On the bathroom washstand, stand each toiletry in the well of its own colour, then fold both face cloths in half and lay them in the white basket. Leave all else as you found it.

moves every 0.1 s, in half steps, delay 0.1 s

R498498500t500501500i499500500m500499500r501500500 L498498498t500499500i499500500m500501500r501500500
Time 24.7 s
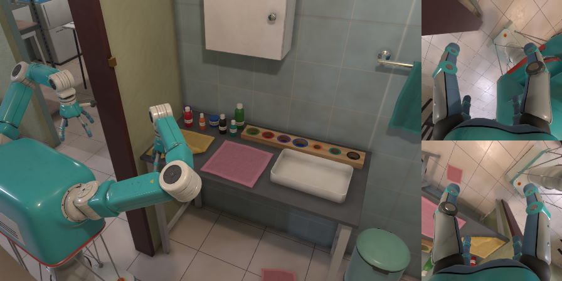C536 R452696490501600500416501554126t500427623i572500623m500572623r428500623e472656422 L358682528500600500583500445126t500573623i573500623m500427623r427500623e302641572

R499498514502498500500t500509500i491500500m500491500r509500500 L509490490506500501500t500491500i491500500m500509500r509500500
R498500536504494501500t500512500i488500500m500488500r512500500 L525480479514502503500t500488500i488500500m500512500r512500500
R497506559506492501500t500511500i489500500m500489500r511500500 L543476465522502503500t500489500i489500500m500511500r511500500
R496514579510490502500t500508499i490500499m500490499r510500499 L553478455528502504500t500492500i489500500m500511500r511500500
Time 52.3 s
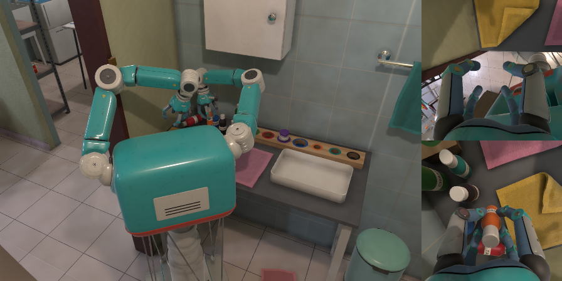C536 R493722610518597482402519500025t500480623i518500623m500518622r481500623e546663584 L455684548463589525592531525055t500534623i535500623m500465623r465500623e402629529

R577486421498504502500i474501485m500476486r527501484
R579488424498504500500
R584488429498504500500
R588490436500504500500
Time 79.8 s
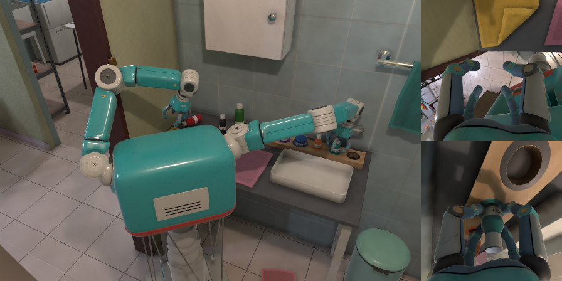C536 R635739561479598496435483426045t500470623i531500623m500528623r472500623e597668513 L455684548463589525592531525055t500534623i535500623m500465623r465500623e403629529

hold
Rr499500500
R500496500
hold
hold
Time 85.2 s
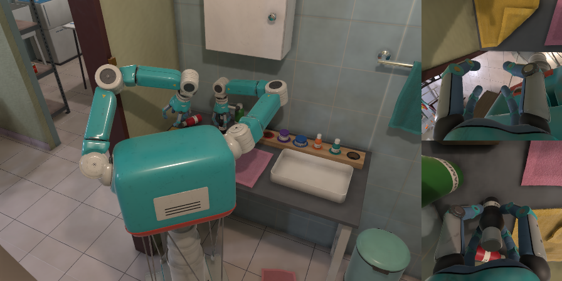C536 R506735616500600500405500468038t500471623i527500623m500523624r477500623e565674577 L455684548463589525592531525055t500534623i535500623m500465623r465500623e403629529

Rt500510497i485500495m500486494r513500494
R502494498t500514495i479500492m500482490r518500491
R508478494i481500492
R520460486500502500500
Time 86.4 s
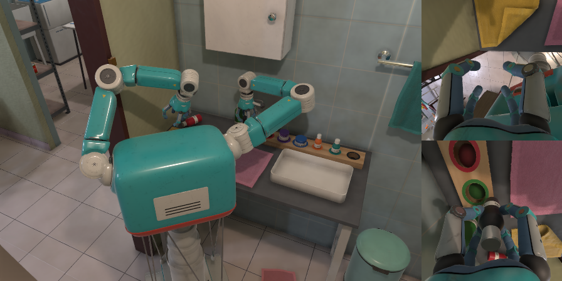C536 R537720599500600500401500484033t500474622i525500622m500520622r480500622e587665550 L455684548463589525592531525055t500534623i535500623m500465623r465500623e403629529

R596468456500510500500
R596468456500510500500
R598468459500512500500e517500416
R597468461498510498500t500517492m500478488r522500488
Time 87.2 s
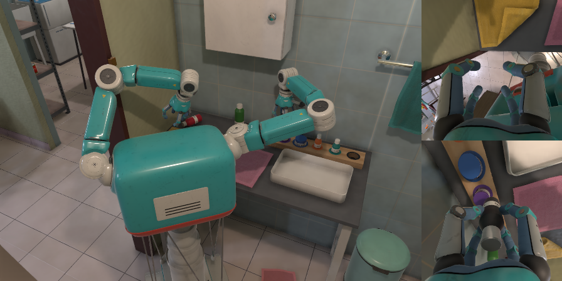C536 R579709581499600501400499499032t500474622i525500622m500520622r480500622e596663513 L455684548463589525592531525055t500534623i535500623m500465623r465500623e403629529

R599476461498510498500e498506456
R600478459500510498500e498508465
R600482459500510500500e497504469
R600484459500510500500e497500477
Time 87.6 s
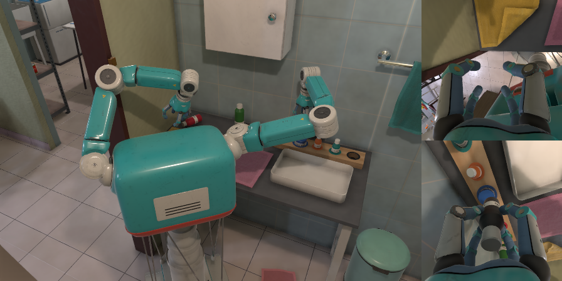C536 R600704573499600501400499507032t500474622i525500622m500520622r480500622e595663503 L455684548463589525592531525055t500534623i535500623m500465623r465500623e403629529

R600488459498510498500e497500485
R600492459498510498500e498500491
R600498457500512498500e500502498
R600502457500512498500
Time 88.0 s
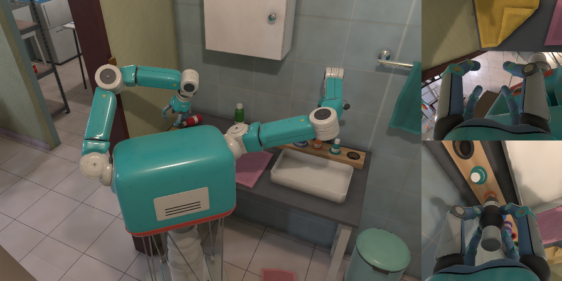C536 R622703564499600500401499514032t500474622i525500622m500520622r480500622e594664499 L455684548463589525592531525055t500534623i535500623m500465623r465500623e402629529

R600508457500510500500
R598514459500510500500
R595522460500510498500t500517492i474501487m499478489r522501489
R587534462498510498500
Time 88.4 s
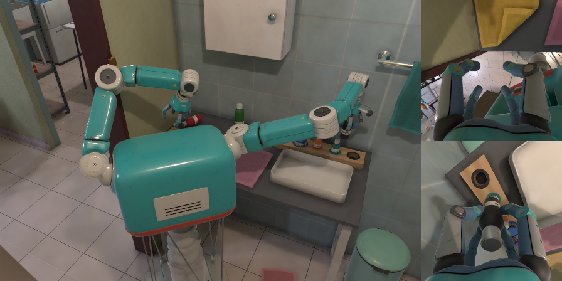C536 R643706555498600501403498522032t500474622i525500622m500520622r480500622e595664502 L455684548463589525592531525055t500534623i535500623m500465623r465500623e402629529

R557556474498506498500e508522520
R527572490e508528502
R507566495
R500546498
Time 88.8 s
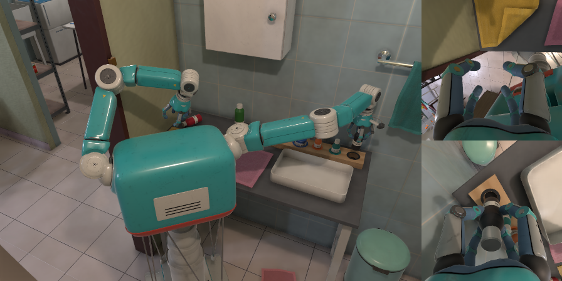C536 R654720551499600500403499526032t500474622i525500622m500520622r480500622e597668507 L455684548463589525592531525055t500534623i535500623m500465623r465500623e402629529

R500522500
R500504500
hold
Rt500518492i474501487m499478489r522501489
R500498500i474501487m499478489r522501489
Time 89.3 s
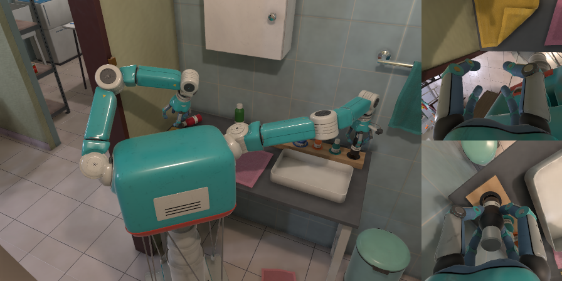C536 R654724551499600501403499526032t500474622i525500622m500520622r480500622e597670506 L455684548463589525592531525055t500534623i535500623m500465623r465500623e403629529

R500504502i474501487m499478489r522501489
R501510506500500498500i474501487m499478489r522501489
R501512504i474501487m499478489r522502489
R500514502498500498500i474502487m499478489r522502489
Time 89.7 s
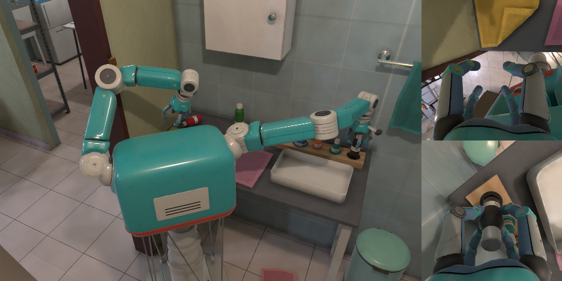C536 R654726552500600501403500526032t500474622i525500622m500520622r480500622e597670506 L455684548463589525592531525055t500534623i535500623m500465623r465500623e403629529

R500516500i474502487m499478489r522502489
R500520498i474502487m499479489r522502489
R500522500i474502487m499479489r522502489
R498518500i474502487m499479489r522502489
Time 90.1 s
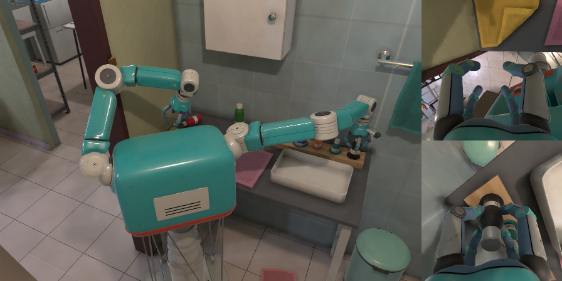C536 R654731552501600500403501526032t500474622i525500622m500520622r480500622e597671507 L455684548463589525592531525055t500534623i535500623m500465623r465500623e403629529

R500510500i474502487m499479489r522502489
R500500498i474502487m499479489r522502489
Ri474502487m499479489r522502489
Ri474502487m499479489r522502489
R500498498t500514494i480502490m499483492r517502492
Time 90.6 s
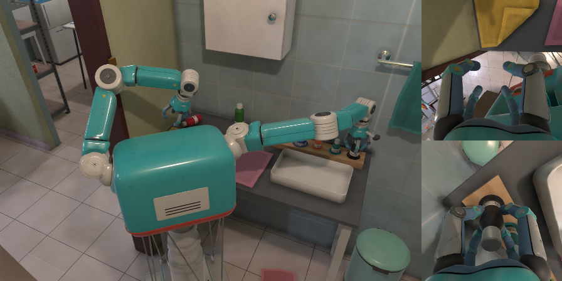C536 R654733552501600500403501526032t500474622i525500622m500520622r480500622e598671507 L455684548463589525592531525055t500534623i535500623m500465623r465500623e403629529

Rt500505499i493501498m500494498r506501498
Rt500499500i501500500m500501500r499500500
Rt500498500i502500500m500502500r498500500
Rt500497500i503500500m500503500r497500500
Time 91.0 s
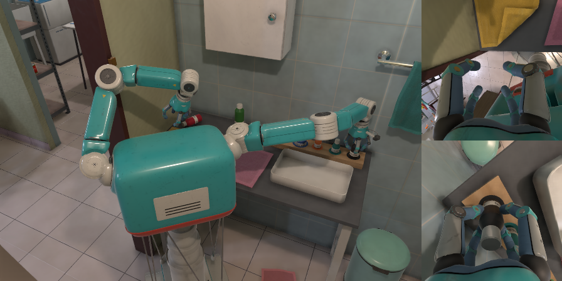C536 R654733552501600500403501526036t500472623i527500623m500522623r478500623e598671507 L455684548463589525592531525055t500534623i535500623m500465623r465500623e403629529

Rt500497500i503500500m500504500r496500500
Rt500494500i505500500m500510500r490500500
hold
Rt500498500
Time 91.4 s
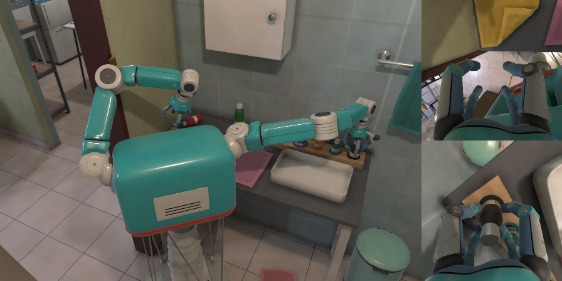C536 R654733552501600500403501526047t500468623i531500623m500528623r472500623e598671507 L455684548463589525592531525055t500534623i535500623m500465623r465500623e403629529

Rm500504500
hold
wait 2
R500496500
R500492500
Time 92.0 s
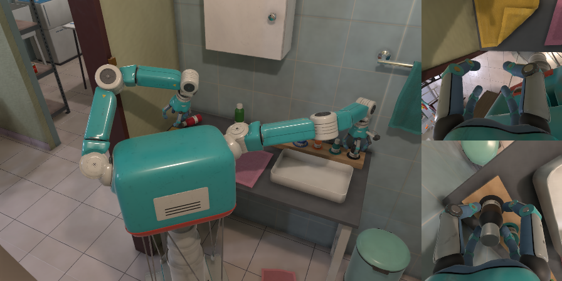C536 R654733552501600500403501526053t500467623i533500623m500533623r467500623e598671507 L455684548463589525592531525055t500534623i535500623m500465623r465500623e403629529

R498470500
R498444500
R493420503e498484500
R483408511t500496500i505500500m500505500r495500500e496482499
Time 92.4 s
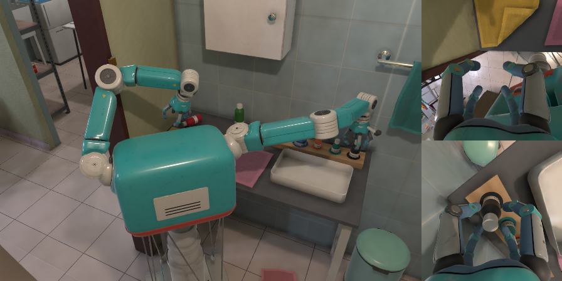C536 R654725552501600500403501526053t500467623i533500623m500533623r467500623e597669507 L455684548463589525592531525055t500534623i535500623m500465623r465500623e403629529

R457424527502500500500t500487500i513500500m500513500r487500500
R428452545t500485500i515500500m500515500r485500500
R412472554
R407484557500498498500
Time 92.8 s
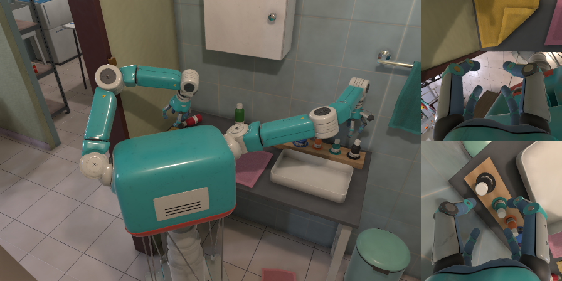C536 R642711559501600501403501526077t500454623i545500623m500545623r456500623e596665504 L455684548463589525592531525055t500534623i535500623m500465623r465500623e403629529

R407490557502498498500e499500494
R405494556e501504504
R404496554502498500500e501500513
R404500552e502498519
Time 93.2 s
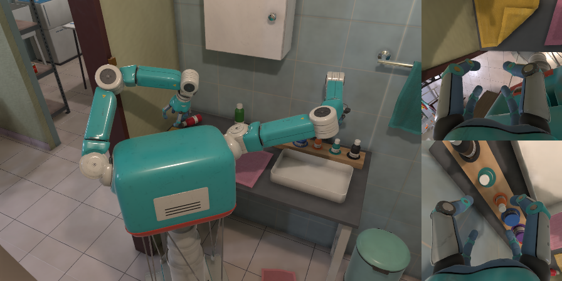C536 R622709571503600501403503525084t500451623i548500623m500548623r452500623e595664503 L455684548462589525592531525055t500534623i535500623m500465623r465500623e403629529

R403500548502498500500e502498519
R400502545e502498525
R398504540502498500500e502498529
R397504536e501498533
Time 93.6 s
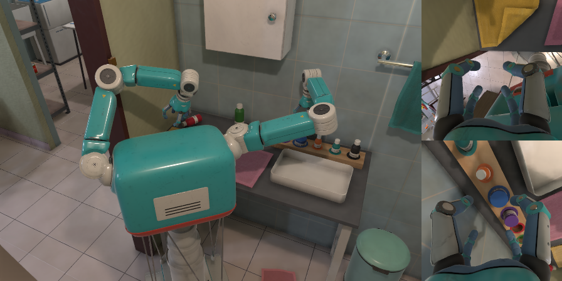C536 R601710581504600502403503523084t500451623i548500623m500548623r452500623e596664508 L455684548463589525592531525055t500534623i535500623m500465623r465500623e403629529

R395508529502498498500e500500537
R393508527
R393510521
R394512517500498500500
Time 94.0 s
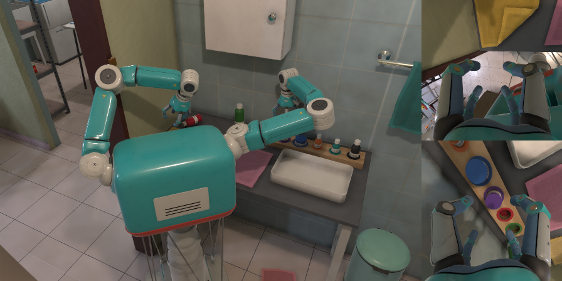C536 R578712588506600503403505522084t500451623i548500623m500548623r452500623e596664516 L455684548463589525592531525055t500534623i535500623m500465623r465500623e403629529

R393514512
R393514512502498498500
R392512514502498498500
R394512517
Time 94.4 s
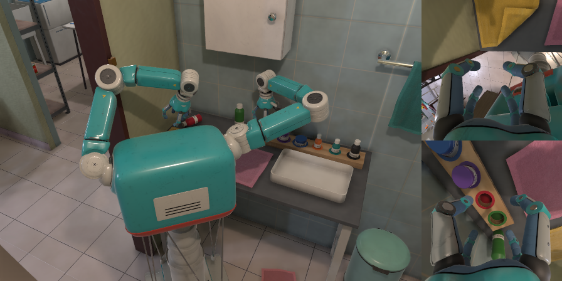C536 R555715591507600504402506521084t500451623i548500623m500548623r452500623e594663528 L455684548463589525592531525055t500534623i535500623m500465623r465500623e403629529

R394510523500498500500
R395508527
R396508532502498498500e449502597
R397506536e439502595
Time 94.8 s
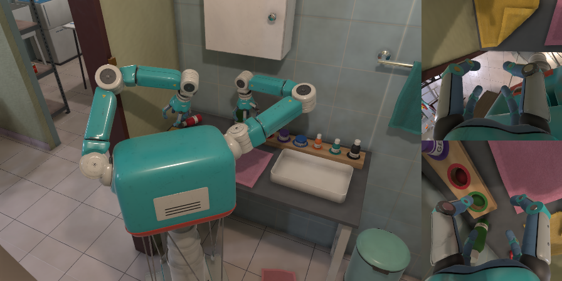C536 R533718596508600505402507520084t500451623i548500623m500548623r452500623e587664548 L455684548463589525592531525055t500534623i535500623m500465623r465500623e403629529

R398502540e430502591
R401502545500498500500
R404502550
R404500550502498498500
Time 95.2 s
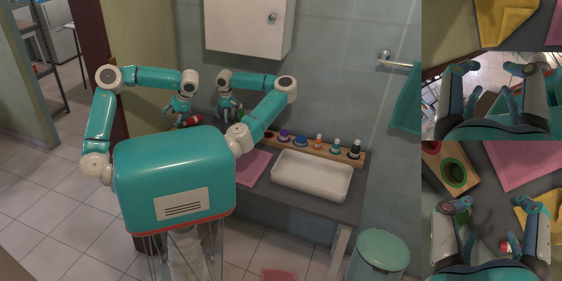C536 R508719607509599505402508518084t500451623i548500623m500548623r452500623e568665572 L455684548463589525592531525055t500534623i535500623m500465623r465500623e403629529

R408498553
R409498555502498498500
R411500558
R410498560
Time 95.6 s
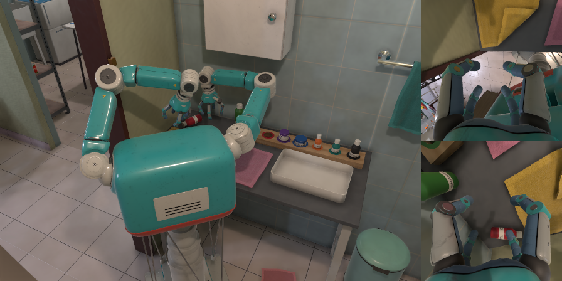C536 R491719618511599506402509517084t500451623i548500623m500548623r452500623e553667582 L455684548463589525592531525055t500534623i535500623m500465623r465500623e403629529

R410498560502498498500
R410502560
R410506560
R415514557504500501500
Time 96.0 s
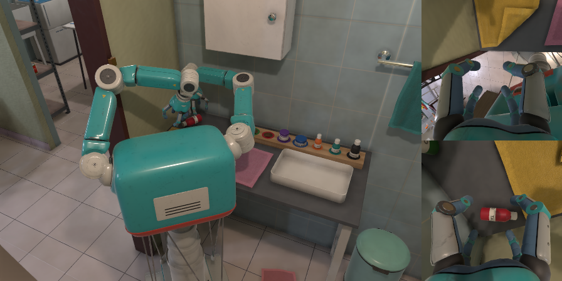C536 R471719631511599507402510517084t500451623i548500623m500548623r452500623e530669589 L455684548463589525592531525055t500534623i535500623m500465623r465500623e403629529

R437538541504498499500
R462560524
R483562511
R495548503
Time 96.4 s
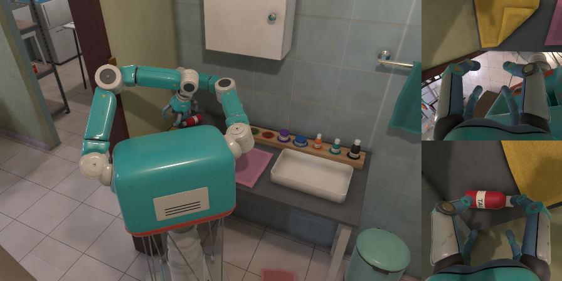C536 R459729639512599508402511516084t500451623i548500623m500549623r452500623e510676590 L455684548463589525592531525055t500534623i535500623m500465623r465500623e403629529

R502524500
R500506498
hold
hold
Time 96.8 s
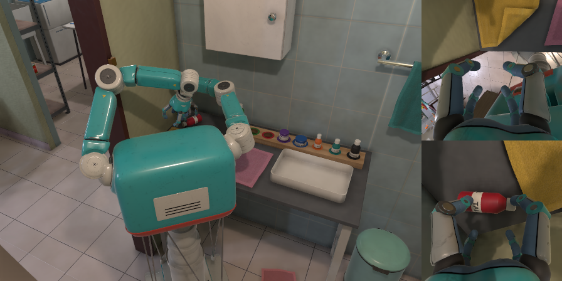C536 R459734639512599508402510516084t500451623i548500623m500549623r452500623e510679590 L455684548463589525592531525055t500534623i535500623m500465623r465500623e403629529

R513514499500506500500
R523532499500512500500
R520544501500510500500
R512544501
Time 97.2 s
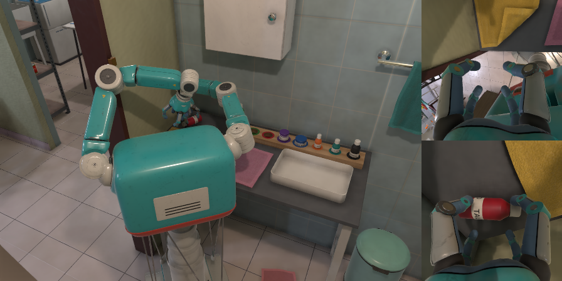C536 R461739640512599508403510521084t500451623i548500623m500549623r452500623e512681591 L455684548463589525592531525055t500534623i535500623m500465623r465500623e403629529

R506542501
R506534501
R504520501
Rt500505500i495500500m500495500r504500500
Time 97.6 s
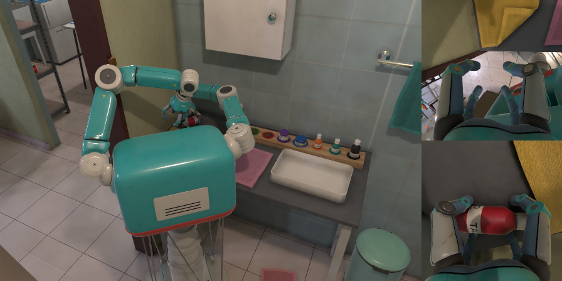C536 R463746640511599508403509522084t500451623i549500622m500548623r452500623e513686591 L455684548463589526592531525055t500534623i535500623m500465623r465500623e403629529

Ri494500500r505500500
Rt500505500i494500501m500494501r505500500
Rt500505500m500494501r505500500
Rt500505500r505500500
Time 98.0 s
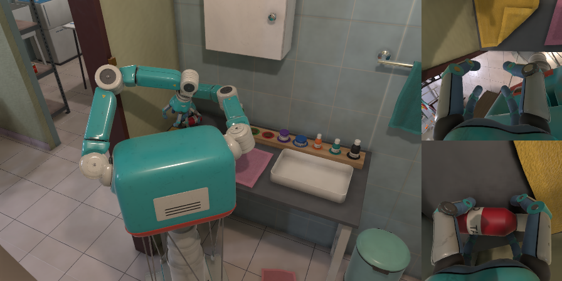C536 R462747640511599507403509521079t500456623i549500622m500548622r456500623e513686591 L455684548463589525592531525055t500534623i535500623m500465623r465500623e403629529

Rt500505500r505500500
Rt500505500i499500500m500499500r505500500
Rt500505500r505500500
Rt500505500r505500500
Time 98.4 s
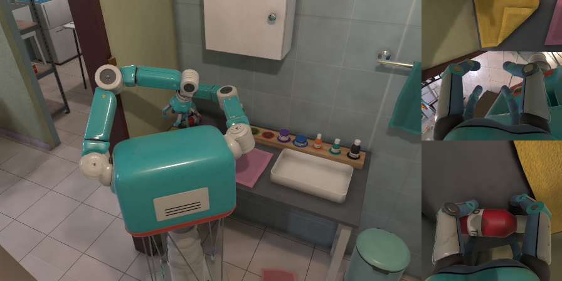C536 R463747640510599507403509521073t500462623i549500622m500548623r461500623e513686591 L455684548463589525592531525055t500534623i535500623m500465623r465500623e403629529

Rt500499500i499500501m500499501r505500500
Rt500506498i488500500m500488500r509500498
Rt500513496i477500498m500477498r519500495
Rt500520494i468500494m500468494r526500491
R506512499501502496500i474500495m500473494
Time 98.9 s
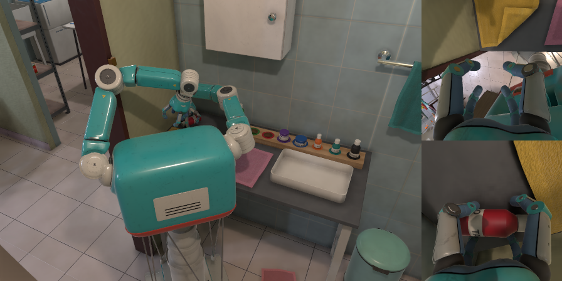C536 R462747640510599507403509521066t500465622i544500622m500545622r465500623e513686591 L455684548463589525592531525055t500534623i535500623m500465623r465500623e403629529

Rt500521493i486500497m500484496r529500489
Rm499489497
Rt500520494i487499498m499489497r526499491
Rt500519494i487499498m498489497r526499490
Ri487498498m498489497r526498491
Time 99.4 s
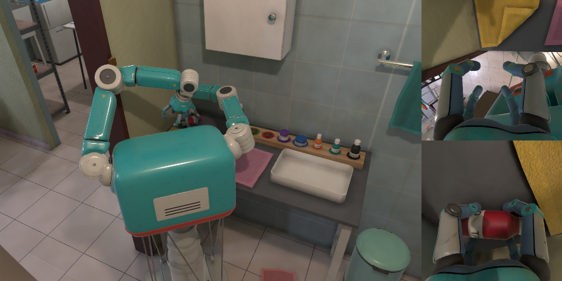C536 R462747640511599507403509522048t500467622i533500621m500529621r467500622e512686591 L455684548463589525592531525055t500534623i535500623m500465623r465500623e403629529

Ri487498498m497489497r526498491
Ri487498498m497489497r526498491
R506502499i487497497m496488496r527497490
R506482499i487497498m496488496r527497490
R504458499500502500500i488497497m495488496r527497490
R497448495495508511500i488496497m494489496r527496490
R492456488489514520500i488496497m494489496r527496490
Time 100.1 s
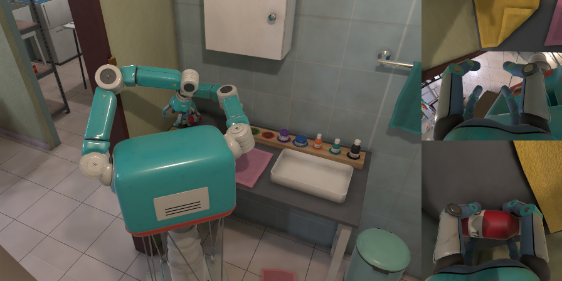C536 R463744640512599507403510523048t500467622i533500622m500529621r466500622e513684591 L455684549463589525592531525055t500534623i535500623m500465623r465500623e403629529

R492472488486518526500i489496497m494489496r527496490
R492480488486520526500i490496497m493489496r527496490
R491486486488520526500i490495497m493490496r527496490
R491486486487520528500i491495497m493490496r527496490
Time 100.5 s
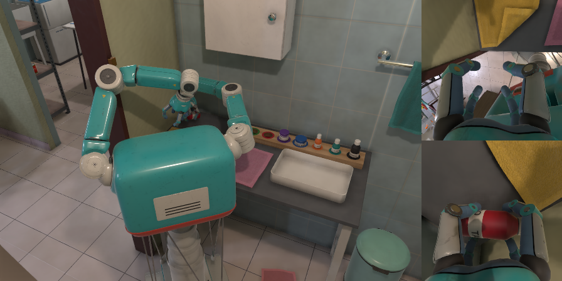C536 R461737638495600497406496534048t500467622i532500622m500529621r466500622e518683591 L455684548463589525592531525055t500534623i535500623m500465623r465500623e403629529

R494490488489520528500t499519494i491495498m492490497r527495490
R494490490491518529500t499519494i492495498m492490497r527495490e544502498
R494488490491518529500i492495498m492491497r527495490e542488497
R494486492491520529500t499519493i492494498m491491497r527495490e541470493
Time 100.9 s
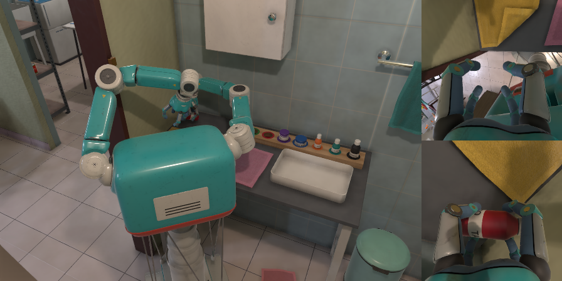C536 R459736635474596492414481548048t500467623i532500621m500529621r467500622e527685591 L455684548463589525592531525055t500534623i535500623m500465623r465500623e403629529

R495488495493520529500t499519493i493494498m491491497r527495490e539466492
R496488499495520530500t499519493i493494498m491491497r526495490e539472490
R498492498495518530500t499519493i493494498m491491497r526494490e539484492
R498488500497518530500t499519493i493494499m490492497r526494490e541494491
